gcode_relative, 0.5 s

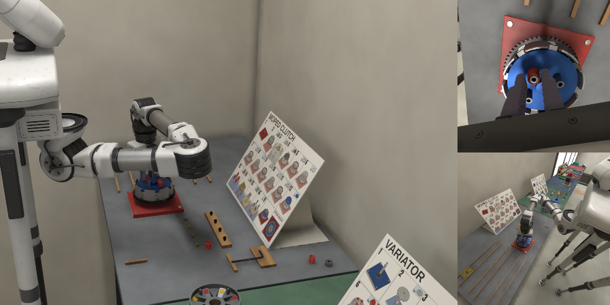R 487 175 98, 0 0 -100, 91 42 0, 21. Base. Camera 229 -1472 903, 28 87 -40, 95 -30 3

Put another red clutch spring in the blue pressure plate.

G91 G1 X3.3 Y-9.1 Z16.0 A0.0 B0.0 C0.0 S30.5
